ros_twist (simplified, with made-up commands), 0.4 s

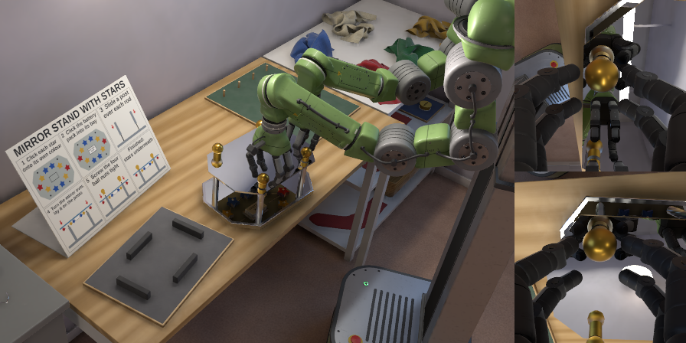R 428 57 152, 0 0 -100, 41 91 0, 38, tips 18 -27 147, 18 27 147, -18 26 147, -18 -27 147. L 483 199 152, 0 1 -100, 90 -43 -1, 37, tips 19 27 147, 18 -27 147, -18 -26 147, -18 27 146. Base. Camera 263 1407 1172, 16 -76 -64, -96 -27 8

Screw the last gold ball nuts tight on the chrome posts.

right_twist: {linear: {x: -0.004, y: 0.036, z: 0.000}, angular: {x: 0.00, y: 0.00, z: 2.12}}
right_gripper: {position: 0.038}
right_thumb: {thumb_x: 0.000, thumb_y: 0.000, thumb_z: 0.000}
right_index: {index_x: 0.000, index_y: 0.000, index_z: 0.000}
right_middle: {middle_x: 0.000, middle_y: 0.000, middle_z: 0.000}
right_ring: {ring_x: 0.000, ring_y: 0.000, ring_z: 0.000}
left_twist: {linear: {x: 0.037, y: 0.001, z: 0.000}, angular: {x: 0.00, y: -0.03, z: 2.06}}
left_gripper: {position: 0.038}
left_thumb: {thumb_x: 0.000, thumb_y: 0.000, thumb_z: 0.000}
left_index: {index_x: 0.000, index_y: 0.000, index_z: 0.000}
left_middle: {middle_x: 0.000, middle_y: 0.000, middle_z: 0.000}
left_ring: {ring_x: 0.000, ring_y: 0.000, ring_z: 0.000}
cmd_vel: {linear: {x: 0.000, y: 0.000}, angular: {z: 0.000}}
